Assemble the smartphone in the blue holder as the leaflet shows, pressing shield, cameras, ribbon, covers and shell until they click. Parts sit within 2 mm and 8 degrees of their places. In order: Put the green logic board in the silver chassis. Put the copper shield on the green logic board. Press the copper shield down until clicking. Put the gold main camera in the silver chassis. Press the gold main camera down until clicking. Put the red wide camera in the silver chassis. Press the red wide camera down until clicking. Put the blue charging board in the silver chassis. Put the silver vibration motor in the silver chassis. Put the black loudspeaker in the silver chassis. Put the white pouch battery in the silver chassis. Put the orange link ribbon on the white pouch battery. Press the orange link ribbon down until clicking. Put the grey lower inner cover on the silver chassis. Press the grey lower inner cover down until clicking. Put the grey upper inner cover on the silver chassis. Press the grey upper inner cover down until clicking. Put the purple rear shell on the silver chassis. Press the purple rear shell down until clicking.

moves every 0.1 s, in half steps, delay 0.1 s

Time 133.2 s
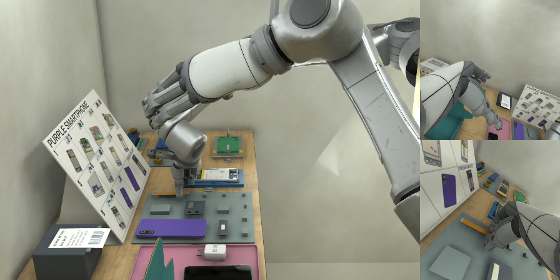C521 R474658562488599504504496600000t518540622i519561623m507547579r489544570e531572591 L491552431467562571589495546103t509510633i525388635m507387635r489387631e573583360

Rm500500498
R504498501i500499500r500500499
R504496501
R502496501t500501500
R501494503
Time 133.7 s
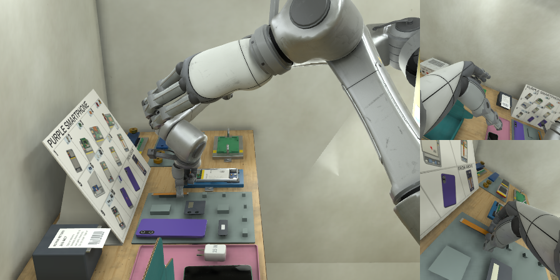C521 R474658562488599504504496600000t518540622i519560623m507547576r489544568e531572591 L491552431467562571589495546103t509510633i525388635m507387635r489387631e573583360

R502492501t500501500i500498500
R502492501
R501488503t500502499
R501484503
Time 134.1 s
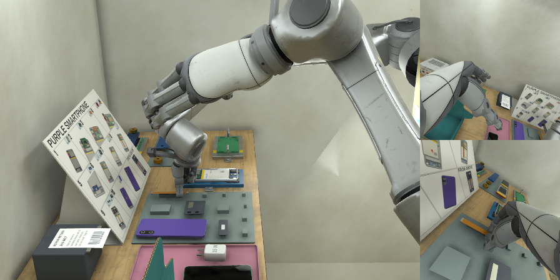C521 R474657562488599504504497600000t518540622i519560624m507547576r489544568e531571591 L491552431467562571589495546103t509510633i525388635m507387635r489387631e573583360

R504480501
R504480501
R504486501
R502494501
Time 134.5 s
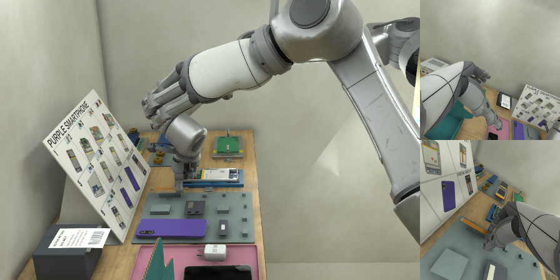C521 R474653562488599504504496600000t518541622i519560624m507547576r489544568e531569592 L491552431467562571589495546103t509510633i525388635m507387635r489387631e573583360

hold
hold
R510488508
R520478516502500501500
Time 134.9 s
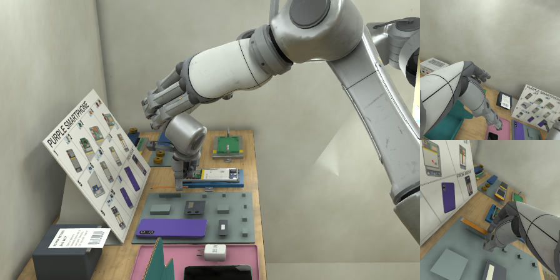C521 R474653562488599504504496600000t518541622i519560624m507547576r489544568e531569592 L491552431467562571589495546103t509510633i525388635m507387635r489387631e573583360

R541474534
R563478554504502501500
R579486568
R586496573504500501500
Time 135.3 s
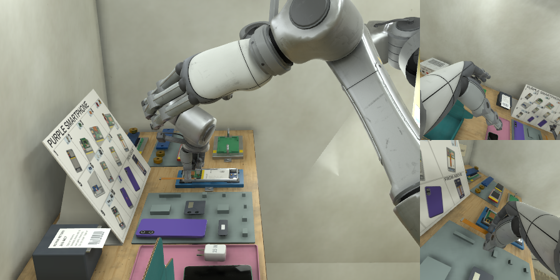C521 R482648568487599506505495600000t518541622i519560624m507547576r489544568e535564601 L491552431467562571589495546103t509510633i525388635m507387635r489387631e573583360

R586508573504500500500
R582516567504500500500
R565526554504502500500
R547530539
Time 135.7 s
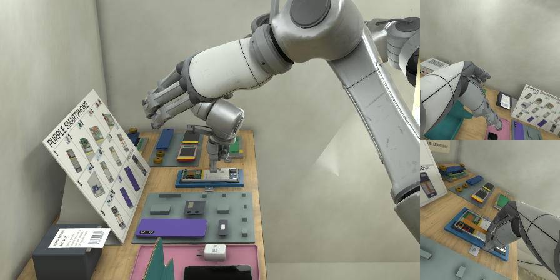C521 R499649582485599508504492600000t518541622i519560624m507547576r489544568e544562616 L491552432467562571589495546103t509510633i525388635m507387635r489387631e573583360

R526526521503500499500
R512518509
R506508502
R504502501
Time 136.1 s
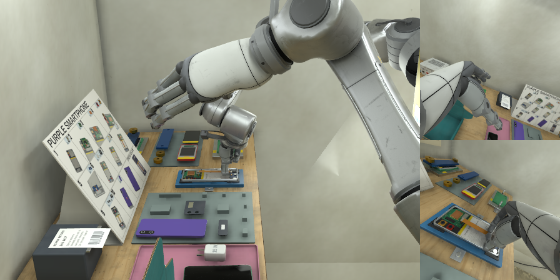C521 R505655588486598510505491599000t518541622i519560624m507547576r489544568e547564619 L491552432467562571589495546103t509510633i525388635m507387635r489387631e573583360

hold
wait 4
R502500501
R499502502503502499500
R499504502
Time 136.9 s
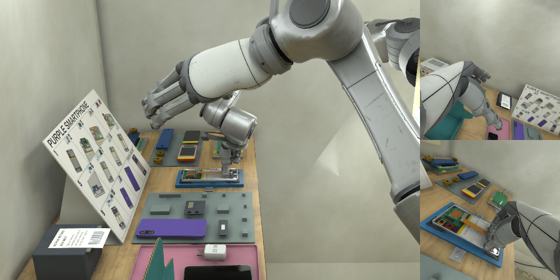C521 R505655588486598510505491599000t518541622i519560624m507547576r489544568e547564619 L491552432467562571589495546103t509510633i525388635m507387635r489387631e573583360

R502504501
hold
hold
hold
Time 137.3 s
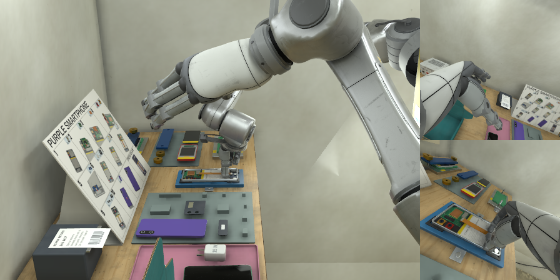C521 R505656588487598511506489599000t518541622i519560624m507547576r489544568e546565619 L491552431467562571589495546103t509510633i525388635m507387635r489387631e573583360

R502500501
R502502501t500502500
Rt500501500i500500499m500500501r500500501
Rt500497500i500503499m500500502r500500502
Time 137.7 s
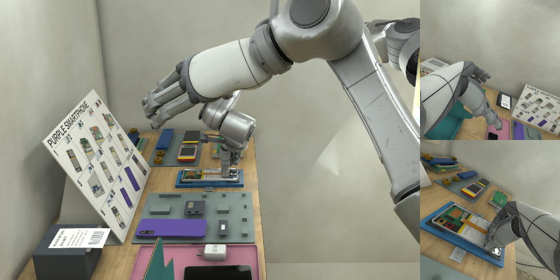C521 R505657588487598511506489599000t518541622i519560624m507547576r489544568e546565619 L491552431467562571589495546103t509510633i525388635m507387635r489387631e573583360

Rt499495500i499504500m500499504r500500504
Ri499505500m500500502
Rt499495501i499503500m499500502
Ri500501500
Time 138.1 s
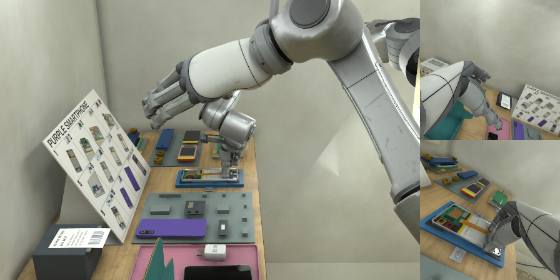C521 R505657588487598511506489599001t518539621i519564624m507547579r489544571e546565619 L491552432467562571589495546103t509510633i525388635m507387635r489387631e573583360

R500494500m500500501
R499490497498500499500t499494501i500502500
R492482488494500498500t499492501i499506500
R482476478489500496500t499492500i499509500
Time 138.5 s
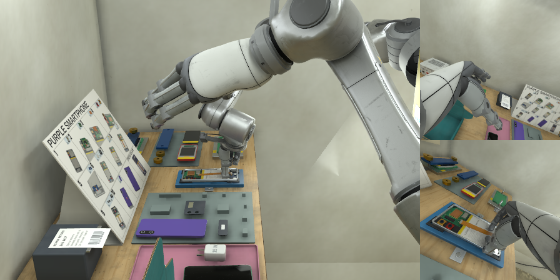C521 R505656588487599511505490599006t517534622i519566624m507547580r489544572e547565619 L491552432467562571589495546103t509510633i525388635m507387635r489387631e573583360

R473476471482498491500t499492500i499510500
R469482469476498489500t499491500i499510500
R475488476479500492500t498490502i498510502
R484492486487500495500t498491503i499509504
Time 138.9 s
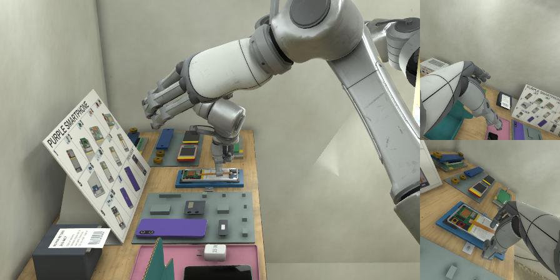C521 R499652581493600497505503600025t515522623i517579624m507547580r489544572e546562618 L491552431467562571589495546103t509510633i525388635m507387635r489387631e573583360

Rt499494503
Rt499497502
hold
hold
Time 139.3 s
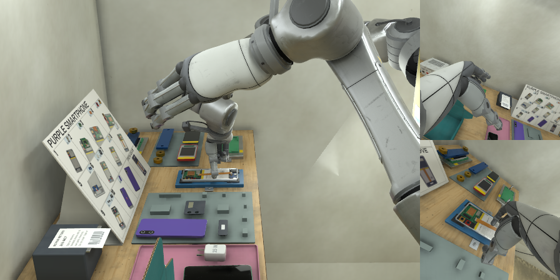C521 R498651580495600493505507600036t513515626i516587628m507547580r489544572e546562618 L491552432467562571589495546103t509510633i525388635m507387635r489387631e573583360

hold
hold
R506494502501500509500t501504496i500496497
R509492503503498516500t502507496i501493496
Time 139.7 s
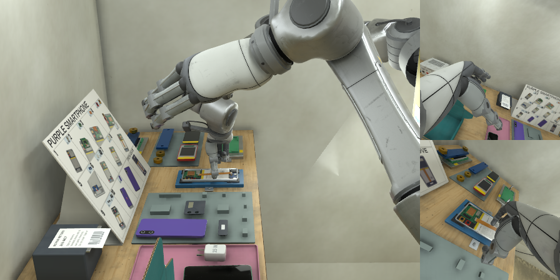C521 R498651580492600494504507600034t514516626i516586627m507547580r489544572e546562619 L491552431467562571589495546103t509510633i525388635m507387635r489387631e573583360

R517490511507496522500t502510497i501491497
R525490518512496526500t501508499i501490499
R531492520512496526500i501490500
R530496522512496519500t501503500i501490500
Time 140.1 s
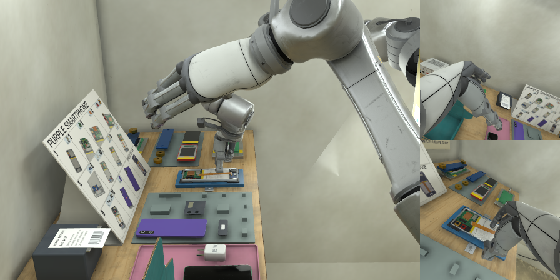C521 R501649582478597499501501600019t516525623i517575624m507547580r489544572e549561621 L491552432467562571589495546103t509510633i525388635m507387635r489387631e573583360

R530500524511494506500t501503500i501495500
R525500524507494494500t501505500i501495500
R520502520503496486500t501505500i500497500
R513502516503496482500t501505500
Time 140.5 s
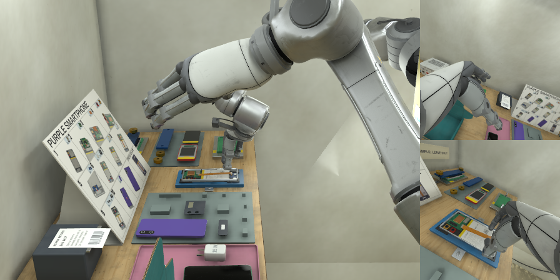C521 R506649587475597504497496600011t516530623i519567624m507547580r489544572e552560625 L491552432467562571589495546103t509510633i525388635m507387635r489387631e573583360

R507502509501496481500t500501500
R503502503497498484500t500502499i500498499m500500499r500500498
Rt500502500i500500499m499500500r500499500
R502498501499500497500t500502499i500498499r500499500
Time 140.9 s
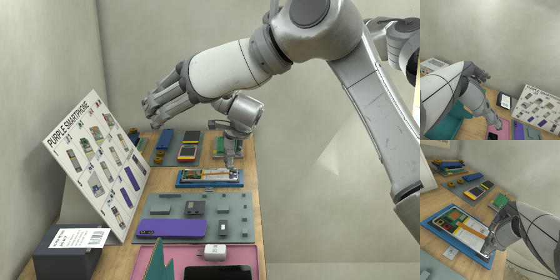C521 R508650589487599503494497600006t517533622i519565624m507547580r489544571e552559625 L491552432467562571589495546103t509510633i525388635m507387635r489387631e573583360

Rt500502500m500500499r500500499
Rm500500497r500501498
Rr500501497
Ri500502501m500500502r500500502
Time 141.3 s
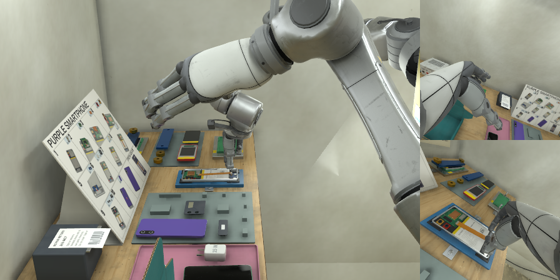C521 R508650589487599502494497600003t517536622i519563623m507547578r489544569e552559625 L491552432467562571589495546103t509510633i525388635m507387635r489387631e573583360

hold
Rr500500502
R502500501
R497508501
